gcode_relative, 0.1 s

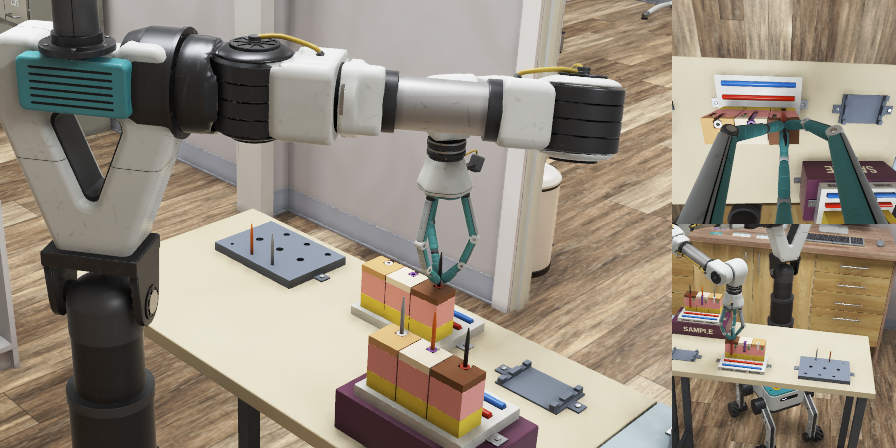R 349 -428 118, -2 -3 -100, -89 -46 3, 2, tips 0 -6 199, 6 4 200, -8 5 199. Base. Camera -1150 -524 902, 89 16 -42, 19 -98 3

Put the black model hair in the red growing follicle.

G91 G1 X0.0 Y0.0 Z0.0 A0.0 B0.0 C0.0 S0.0
